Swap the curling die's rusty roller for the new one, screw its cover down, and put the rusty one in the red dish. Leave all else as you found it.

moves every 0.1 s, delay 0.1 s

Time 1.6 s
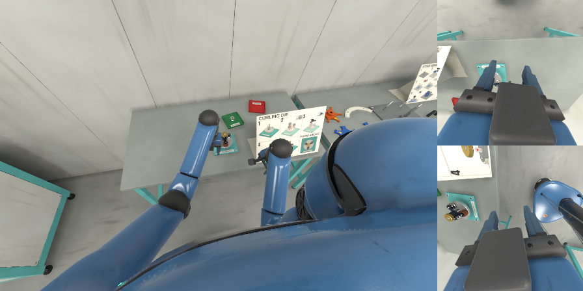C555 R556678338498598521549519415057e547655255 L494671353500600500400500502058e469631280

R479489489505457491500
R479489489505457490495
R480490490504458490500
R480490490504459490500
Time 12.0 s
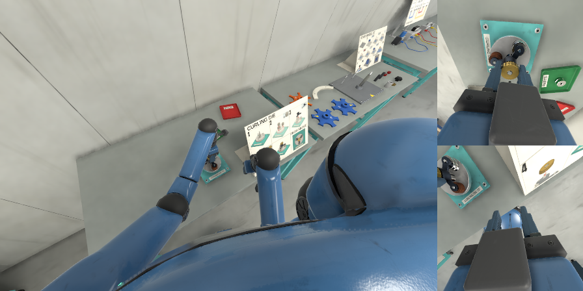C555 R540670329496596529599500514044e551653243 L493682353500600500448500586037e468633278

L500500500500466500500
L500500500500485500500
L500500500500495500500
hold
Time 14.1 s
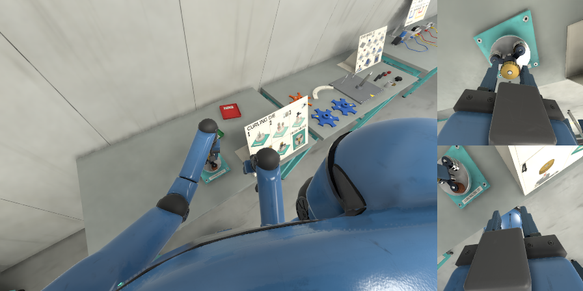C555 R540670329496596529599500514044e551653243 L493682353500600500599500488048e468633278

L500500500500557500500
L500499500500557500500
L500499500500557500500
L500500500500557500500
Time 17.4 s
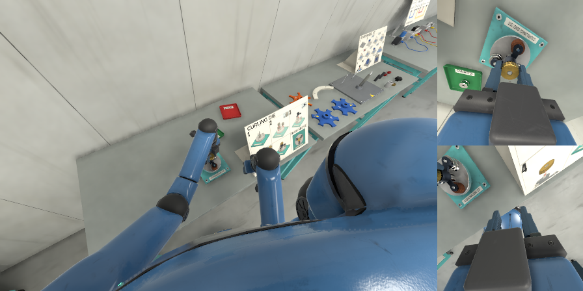C555 R540670329496596529599500514044e551653243 L493682353500600500444500417037e468633278

L500498500500443500500
L500498500500443500500
L500498500500443500500
L500498500500443500500
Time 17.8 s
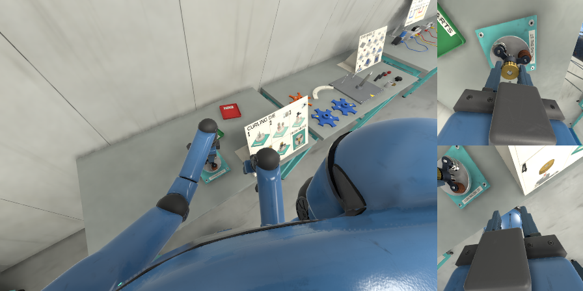C555 R540670329496596529599500514044e551653243 L493682353500600500528500404037e468633278

L500498500500443500500
L500498500500443500500
L500498500500443500500
L500498500500443500500
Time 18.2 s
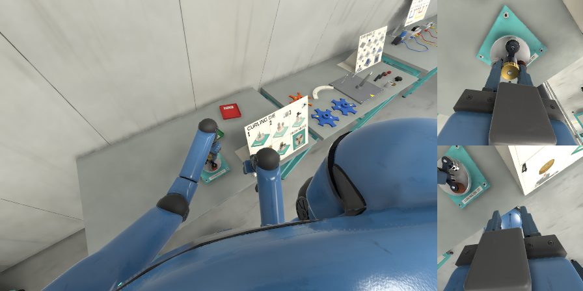C555 R540670329496596529599500514044e551653243 L493682353500600500592500460037e468633278

L500498500500442500500
L500498500500442500500
L500498500500443500500
L500498500500443500500
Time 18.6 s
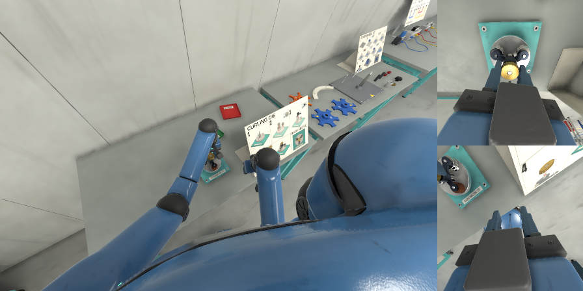C555 R540670329496596529599500514044e551653243 L493682353500600500589500545037e468633278

L500498500500443500500
L500498500500443500500
L500498500500443500500
L500498500500443500500
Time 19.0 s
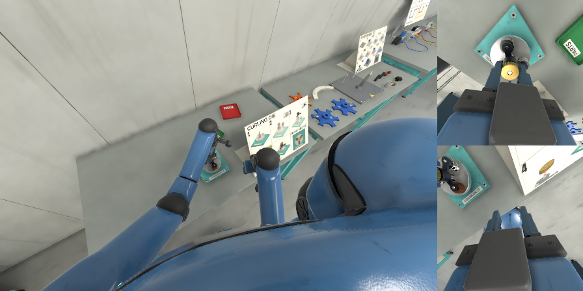C555 R540670329496596529599500514044e551653243 L493682353500600500533500594037e468633278

L500498500500443500500
L500498500500443500500
L500498500500447500511
L500498500500465500500
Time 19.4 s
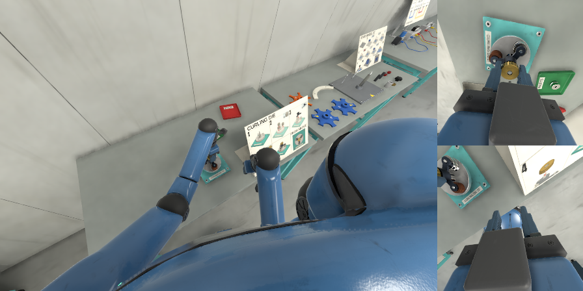C555 R540670329496596529599500514044e551653243 L493682353500600500440500580037e468633278

L500498500500485500500
L500499499500495500500
hold
hold
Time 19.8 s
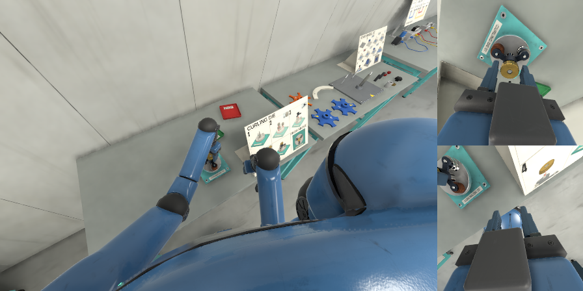C555 R540670329496596529599500514044e551653243 L493681354500600500417500555048e468633278

hold
hold
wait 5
L500500500500524500500
L500500500500549500500
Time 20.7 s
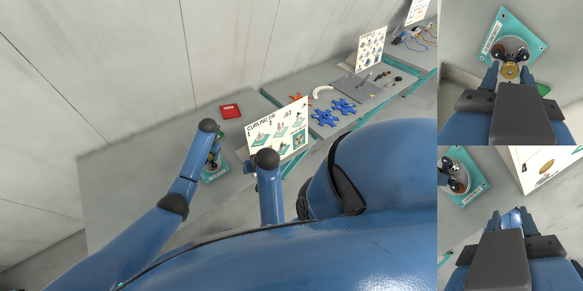C555 R540670329496596529599500514044e551653243 L493682353500600500420500560048e468633278

L500500500500557500500
L500500499500557500500
L500500499500557500500
L500500500500557500500
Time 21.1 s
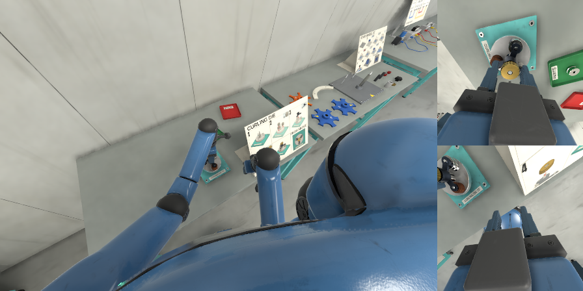C555 R540670329496596529599500514044e551653243 L493682353500600500493500600048e468633278

L500500500500557500500
L500499500500557500500
L500499500500557500500
L500500500500557500500
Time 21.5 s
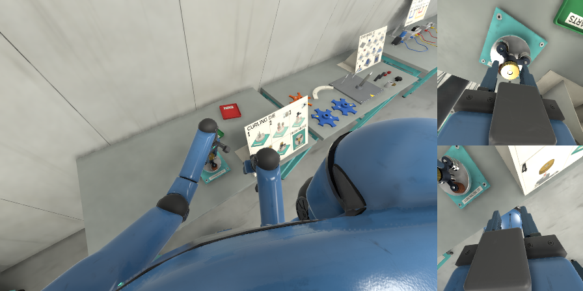C555 R540670329496596529599500514044e551653243 L493682353500600500573500569048e468633278

L500500500500557500500
L500500500500557500500
L500499500500557500500
L500499500500557500500
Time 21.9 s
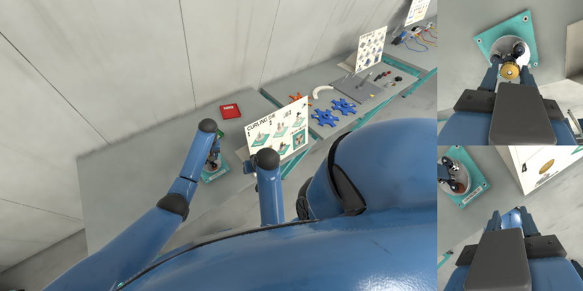C555 R540670329496596529599500514044e551653243 L493682353500600500599500488048e468633278

L500500500500557500500
L500500499500557500500
L500500499500556500500
L500500500500557500500
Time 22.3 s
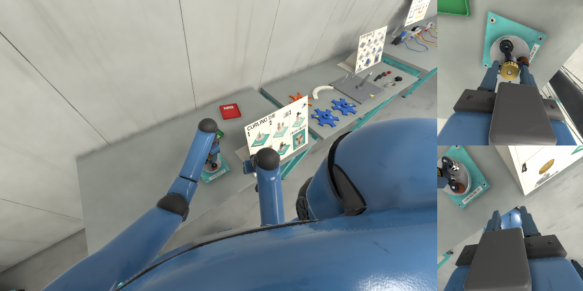C555 R540670329496596529599500514044e551653243 L493682353500600500555500416048e468633278

L500499500500557500500
L500499500500557500500
L500500500501557500500
L500500500501557500500
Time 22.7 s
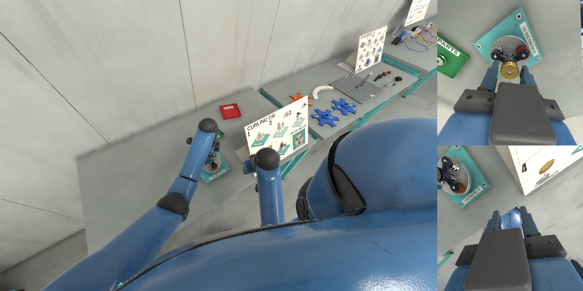C555 R540670329496596529599500514044e551653243 L493682353500600500471500404048e468633278

L500500499500557500500
L500500500500557500500
L500500500500557500500
L500499500500553500477
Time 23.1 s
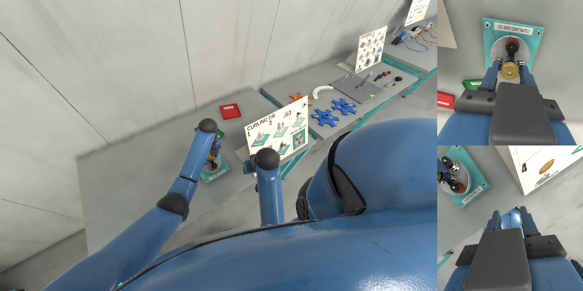C555 R540670329496596529599500514044e551653243 L493682353500600500412500452048e468633278

L500499500500535500500
L500500500500515500500
hold
L500500500500501500500
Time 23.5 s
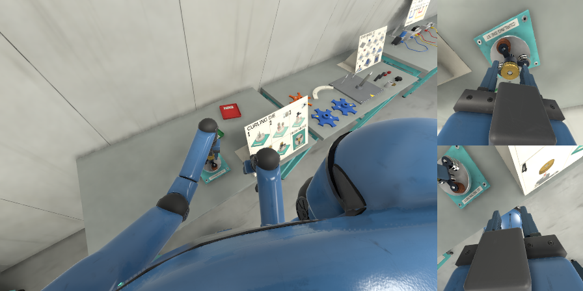C555 R540670329496596529599500514044e551653243 L493682353500600500400500504048e468633278

hold
hold
hold
hold
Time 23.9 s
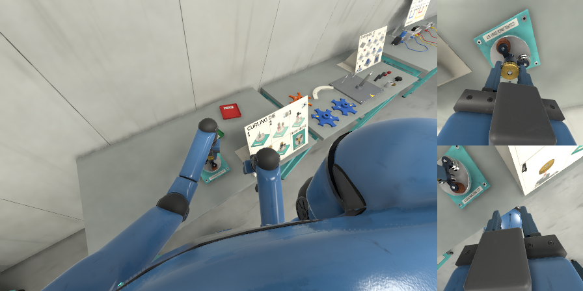C555 R540670329496596529599500514044e551653243 L493682353500600500400500505037e468632278

hold
L500499499500476500500
L500499499500451500500
L500499499500443500500
L500499499500443500500
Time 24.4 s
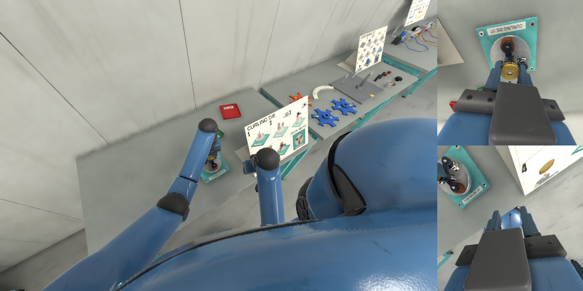C555 R540670329496596529599500514044e551653243 L493682353500600500405500469037e468633278

L500499500500443500500
L500499500500443500500
L500499499500443500500
L500499499500443500500
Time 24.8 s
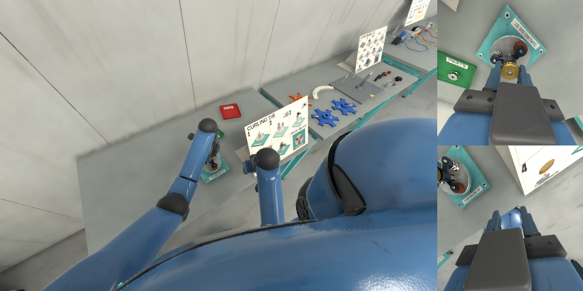C555 R540670329496596529599500514044e551653243 L493682353500600500463500407037e468633278

L500499499500443500500
L500499499500443500500
L500499499500443500500
L500499499500443500500
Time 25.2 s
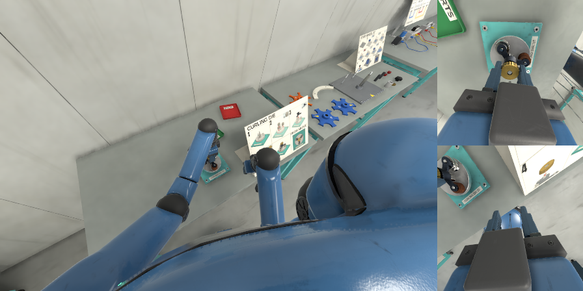C555 R540670329496596529599500514044e551653243 L493682353500600500548500412037e468633278

L500499499500443500500
L500499499500443500500
L500499499499443500500
L500499499499442500500
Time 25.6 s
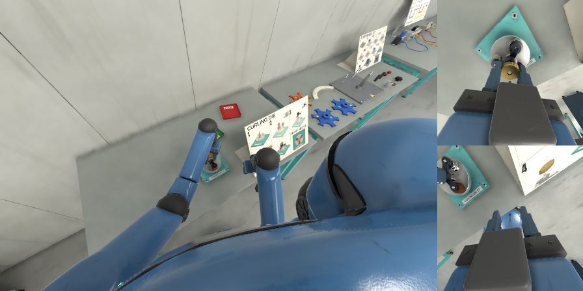C555 R540670329496596529599500514044e551653243 L493682353500600500598500480037e468633278

L500499499500442500500
L500499499500443500500
L500499499500443500500
L500499499500443500500
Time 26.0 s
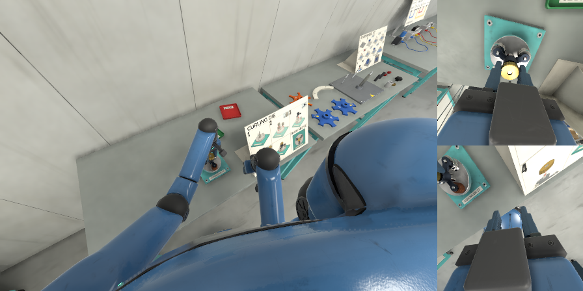C555 R540670329496596529599500514044e551653243 L493682353500600500577500563037e468633278

L500499499500443500500
L500499499500443500500
L500499499500443500500
L500499499500443500500
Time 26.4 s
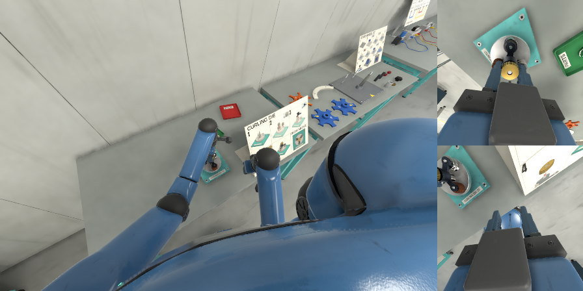C555 R540670329496596529599500514044e551653243 L493682353500600500501500600037e468633278

L500499499500443500500
L500499499500446500511
L500499499500465500500
L500499499500485500500
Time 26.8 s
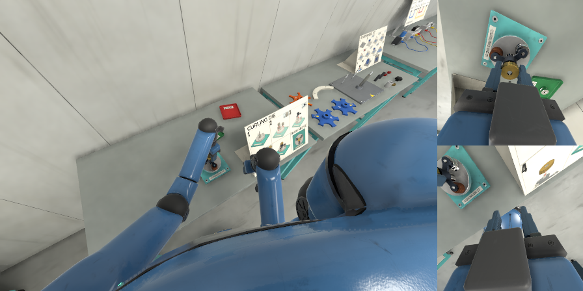C555 R540670329496596529599500514044e551653243 L493682353500600500432500573037e468633278

hold
hold
hold
hold
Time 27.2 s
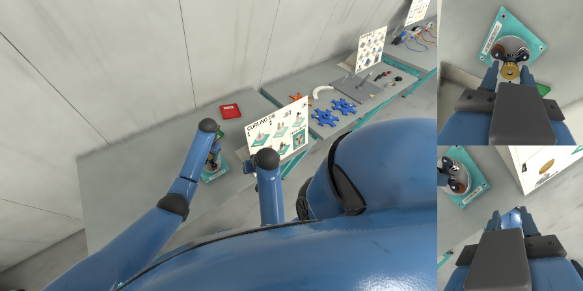C555 R540670329496596529599500514044e551653243 L493681353500600500417500556048e468633278

hold
hold
L500500500500524500500
L500500500500548500500
L500500500500556500500
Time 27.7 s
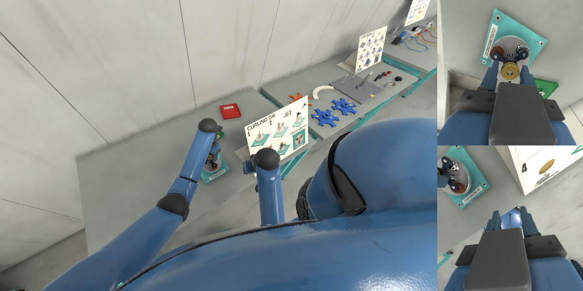C555 R540670329496596529599500514044e551653243 L493682353500600500434500575048e468633278

L500499500500557500500
L500499500500557500500
L500500500500558500500
L500500500500557500500
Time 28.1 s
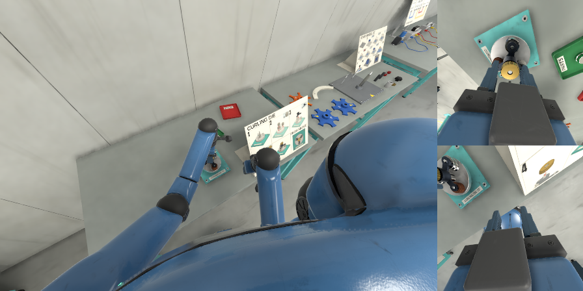C555 R540670329496596529599500514044e551653243 L493681353500600500515500599048e468633278

L500500500500557500500
L500500500500557500500
L500500500500557500500
L500499500500557500500
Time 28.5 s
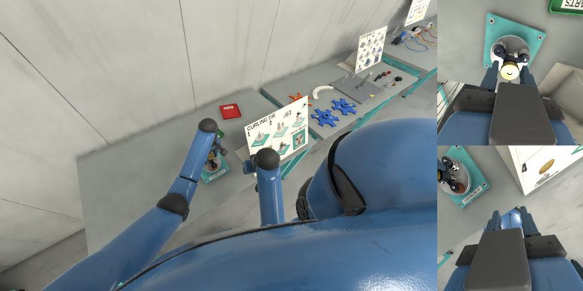C555 R540670329496596529599500514044e551653243 L493682353500600500579500561048e468633278

L500499499500557500500
L500500499500557500500
L500500500500557500500
L500500500500557500500
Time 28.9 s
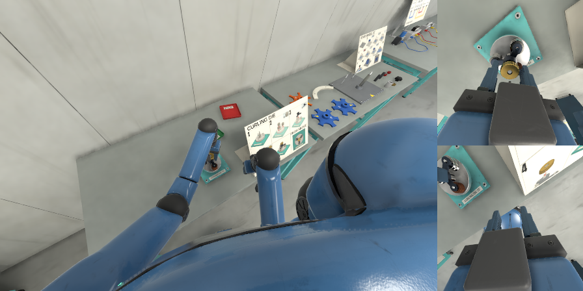C555 R540670329496596529599500514044e551653243 L493682353500600500595500467048e468633278

L500499500500557500500
L500500500500557500500
L500500500500557500500
L500500500500557500500
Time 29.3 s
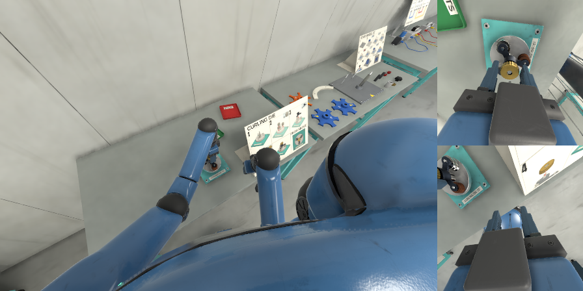C555 R540670329496596529599500514044e551653243 L493682353500600500536499407048e468633278

L500499500501558500500
L500499500501557500500
L500500499500557500500
L500500499500557500500
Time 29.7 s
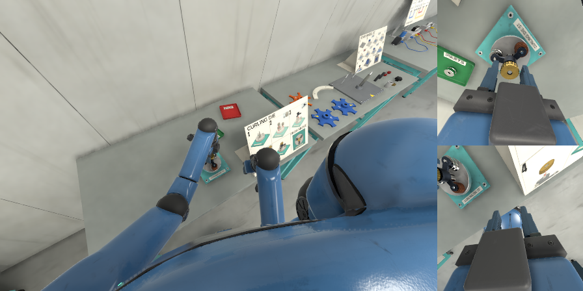C555 R540670329496596529599500514044e551653243 L493681353500600500451500413048e468633278

L500500500500557500500
L500500500500557500500
L500499500501553500477
L500500500501535500500
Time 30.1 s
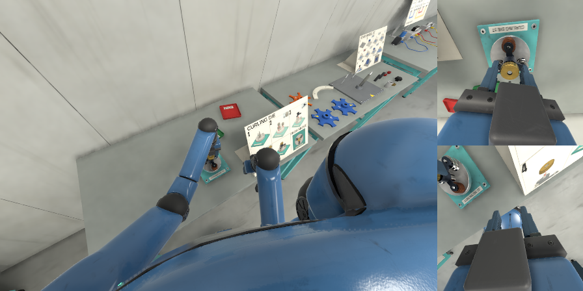C555 R540670329496596529599500514044e551653243 L493681353500600500402500482048e468632278

L500500500500515500500
hold
hold
L500499500500500500500
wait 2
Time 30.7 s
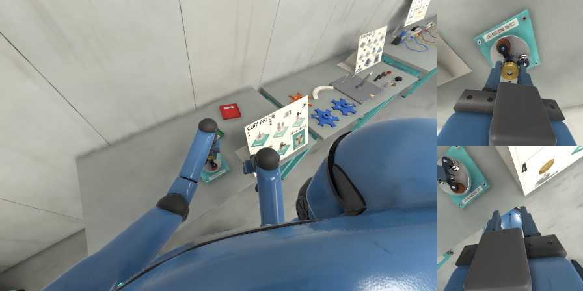C555 R540670329496596529599500514044e551653243 L493682353500600500400500505037e468633278

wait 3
L500498500
hold
hold
L500498500500476500500
L500498500500451500500
L500498500500444500500
L500498500500443500500
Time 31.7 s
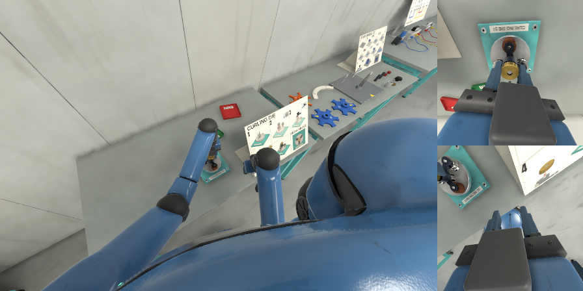C555 R540670329496596529599500514044e551653243 L493682353500600500409500459037e468633278

L500498500500443500500
L500498500500443500500
L500498500500443500500
L500498500500443500500
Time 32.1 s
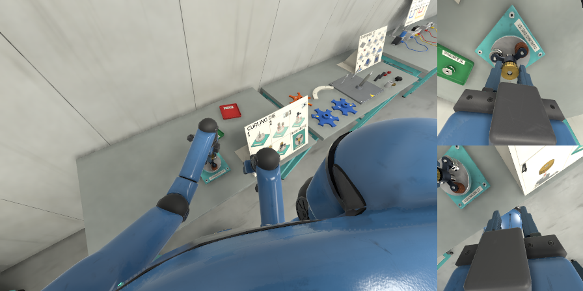C555 R540670329496596529599500514044e551653243 L493682353500600500463500407037e468633278

L500498500500442500500
L500498500500443500500
L500498500500443500500
L500498500500443500500
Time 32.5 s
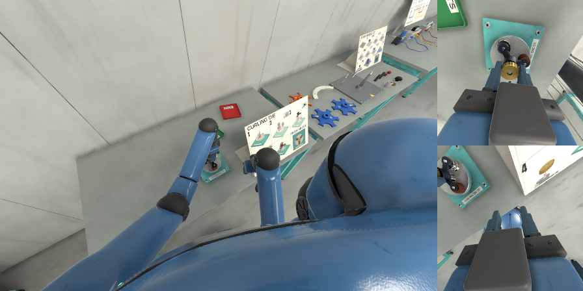C555 R540670329496596529599500514044e551653243 L493681353500600500548500412037e468633278

L500498499500443500500
L500498499500443500500
L500498499500443500500
L500498499500443500500
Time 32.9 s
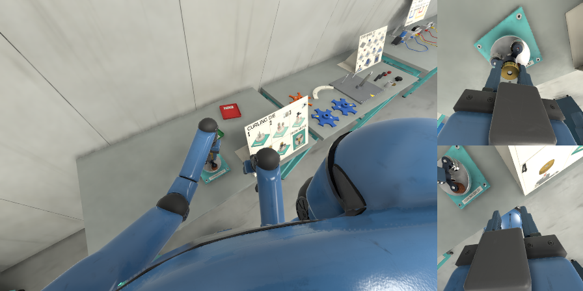C555 R540670329496596529599500514044e551653243 L493681353500600500600500492037e468633278

L500498499500443500500
L500498499500443500500
L500498499500443500500
L501498499500443500500
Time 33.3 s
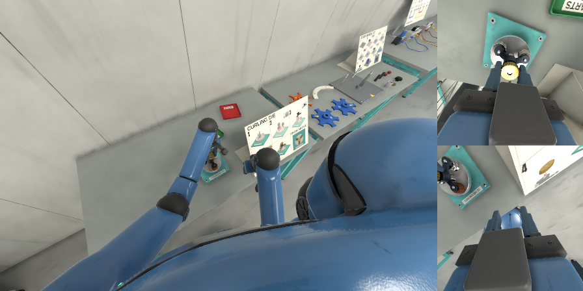C555 R540670329496596529599500514044e551653243 L493681353500600500570500571037e468633278

L501498500500443500500
L501498500500443500500
L501498500500443500500
L501498500500443500500
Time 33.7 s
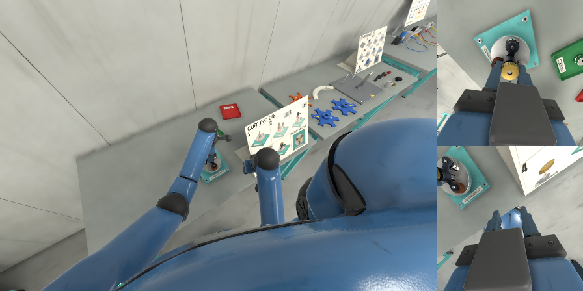C555 R540670329496596529599500514044e552653243 L493681353500600500490500600037e468633278

L501498500500443500500
L501498500500446500511
L500498500500465500500
L500498500500485500500
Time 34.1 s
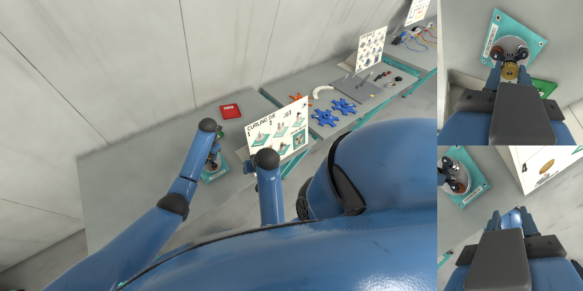C555 R540670329496596529599500514044e552653243 L493681353500600500421500562037e468633278

L500499500500495500500
hold
L500500499
hold
hold
